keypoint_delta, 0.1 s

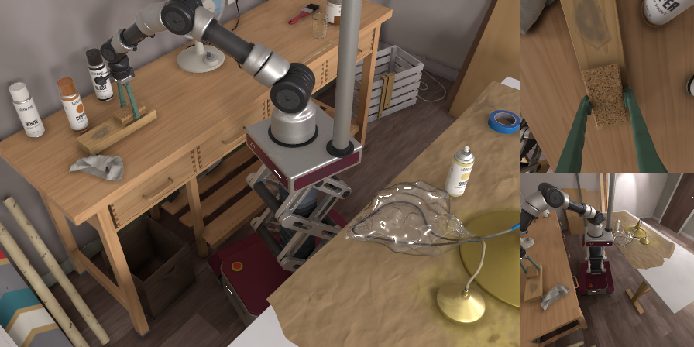R -524 1187 1592, 0 100 0, -73 0 68, 62. Camera 2111, -2 69 72, 100 3 0

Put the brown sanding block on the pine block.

R500504500485499514515499487
